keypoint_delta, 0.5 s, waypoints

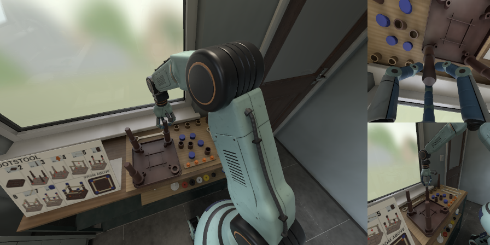R -103 530 458, 1 100 -1, -100 1 0, 29, tips 0 -22 146, 20 11 146, -19 11 146. Base. Camera 743, 0 75 66, 100 0 0

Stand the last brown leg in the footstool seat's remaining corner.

R500488500516499500484500500t500492500i507504500m493504500 B500500500
